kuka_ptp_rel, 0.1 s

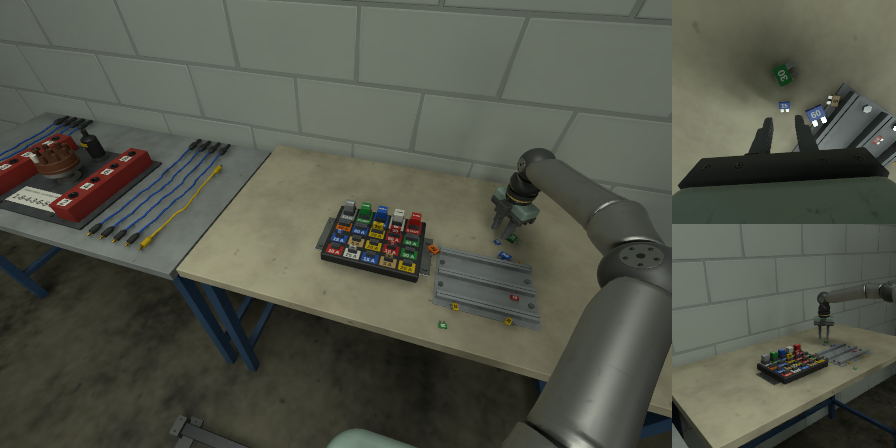R joints 32 71 60 57 -57 77 -109, 719 -108 53, 1 -1 -100, -83 -56 0, 31. Torso joints 519. Base. Camera 11 173 688, 67 20 -71, 28 -96 0

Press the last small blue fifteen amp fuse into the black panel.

PTP_REL {A1 -0.15, A2 0.84, A3 0.20, A4 -1.07, A5 -0.37, A6 0.23, A7 -0.43}
